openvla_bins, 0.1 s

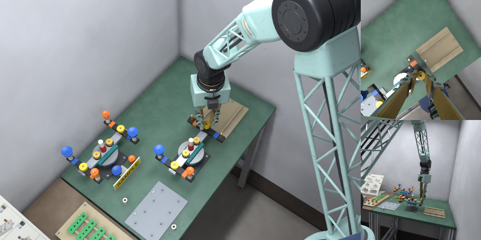R 99 9 1381, 1 55 83, 99 -13 7, 28. Base. Camera 1312, -1 -55 -84

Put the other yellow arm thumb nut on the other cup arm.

128 130 131 128 128 128 26 128 128 128
